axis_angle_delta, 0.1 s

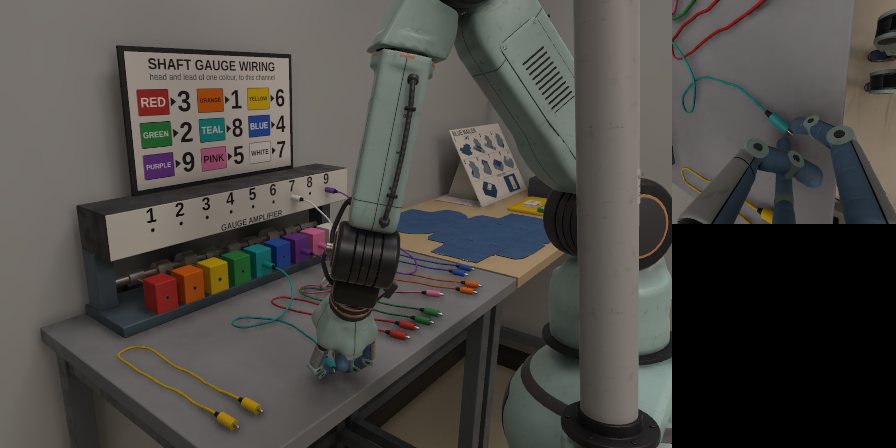R 282 191 874, 42 -28 -86, -72 48 -51, 26, tips 0 29 103, 15 8 146, -15 8 147. Base. Camera -174 737 1295, 62 -74 -27, -77 -64 1

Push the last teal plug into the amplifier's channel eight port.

position: 0.1 0.0 -0.7; rotation: 0.31 -0.95 -0.03 0.1; gripper: 2.6; thumb: 0.0 0.0 0.0; index: 0.0 0.0 0.0; middle: 0.0 0.0 0.0
